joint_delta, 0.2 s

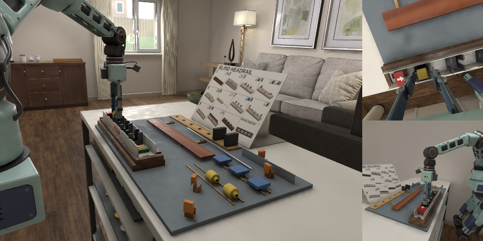R joints -63 58 -36 64 32 67 38, 474 448 101, -1 -1 -100, -17 -99 1, 43. Torso joints 394. Base. Camera 41 -501 371, 60 75 -28, 79 -62 2

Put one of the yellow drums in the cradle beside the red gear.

R502512508506503481495490 B500500500
